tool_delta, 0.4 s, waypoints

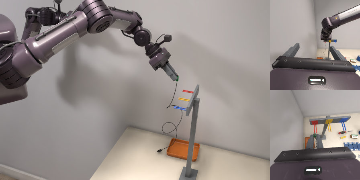R 166 532 1092, 64 73 -25, -37 0 -93, 9. L -198 368 1295, 97 7 -21, -22 17 -96, 110. Camera 987, 0 48 88, 100 0 0

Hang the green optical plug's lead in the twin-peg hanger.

R491501528500500500491 L500500501500500500500
